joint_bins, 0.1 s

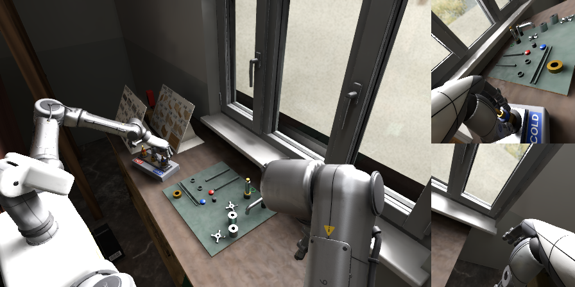R joints 86 109 -46 102 -89 97 -137, 455 -482 1224, 0 1 -100, 88 -48 0, 104, tips 9 -10 133, 25 112 135, 7 113 135, -11 113 131. L joints 91 89 -110 112 107 -26 -14, 604 405 865, 0 1 -100, -75 67 0, 18, tips 15 -32 134, 27 -67 136, 6 -65 135, -11 -45 63. Torso joints 622. Base. Camera 101 -566 1690, 55 61 -57, 71 -70 -5

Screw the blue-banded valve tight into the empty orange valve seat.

128 128 128 128 128 128 128 255 128 128 128 128 128 128 128 128 128 128 128 128 113 125 150 117 146 109 93 7 128 128 128 128 128 128 128 128 128 128 128 128 128 128 128 128
